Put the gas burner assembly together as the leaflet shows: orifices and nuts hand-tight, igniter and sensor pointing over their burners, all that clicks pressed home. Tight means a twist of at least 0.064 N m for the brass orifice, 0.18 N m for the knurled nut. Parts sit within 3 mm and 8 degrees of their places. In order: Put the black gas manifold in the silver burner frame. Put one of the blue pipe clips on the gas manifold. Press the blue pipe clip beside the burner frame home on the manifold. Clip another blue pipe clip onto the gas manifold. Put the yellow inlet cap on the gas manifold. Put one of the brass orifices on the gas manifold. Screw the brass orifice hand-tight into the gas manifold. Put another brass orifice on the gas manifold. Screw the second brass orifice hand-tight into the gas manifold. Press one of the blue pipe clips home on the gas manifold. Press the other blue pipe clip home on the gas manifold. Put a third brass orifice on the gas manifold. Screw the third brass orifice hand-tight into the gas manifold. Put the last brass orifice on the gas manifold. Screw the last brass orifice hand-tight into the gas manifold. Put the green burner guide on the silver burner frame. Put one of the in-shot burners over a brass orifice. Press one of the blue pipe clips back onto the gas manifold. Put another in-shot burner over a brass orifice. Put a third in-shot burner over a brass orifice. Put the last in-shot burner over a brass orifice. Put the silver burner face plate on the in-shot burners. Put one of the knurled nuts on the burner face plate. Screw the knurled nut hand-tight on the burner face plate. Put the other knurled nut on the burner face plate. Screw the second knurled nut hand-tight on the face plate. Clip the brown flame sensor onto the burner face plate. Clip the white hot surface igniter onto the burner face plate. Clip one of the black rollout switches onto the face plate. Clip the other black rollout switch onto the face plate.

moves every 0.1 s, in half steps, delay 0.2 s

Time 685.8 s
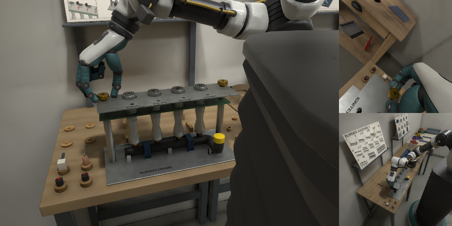C526 R462548376501600501410501456028t515525624i524568626m507568625r490540566l478539559e561511387

R499496499499384499500
R500496497499384499500t500505500i500494500m500495500
R500494497499420499500
R500494497499468499500t500505500i500494500m500495500
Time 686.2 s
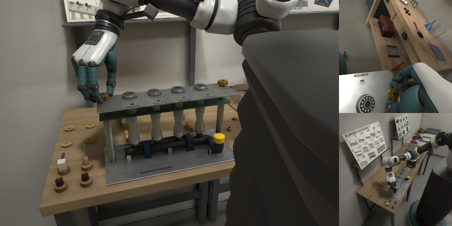C526 R461549376500600501462501407028t515525624i524568626m507568625r490540566l478539559e544512386

R501496499501534499500t500503499i499498499m500499499
R504498498501584499500t500509497i499495498m500498498r500500498l501500499
R504498498500610500500t501516495i498492497m499495497r500500497l501500497
R503496497499614501500t503519494i498491497m499493497r500500497
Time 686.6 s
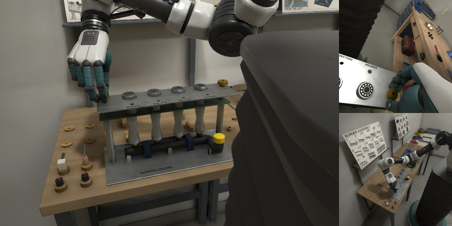C526 R461548376500600500488500401020t515527625i524563626m507563625r490540566l478539559e536513382

R501496496499612501500t504517495i498491497m500492497r500500497l501500497
R500496494500610503500i499490497r500500497
R500496494501608501500r500500497l500500498
R500496494501608501500r500500497l500500498
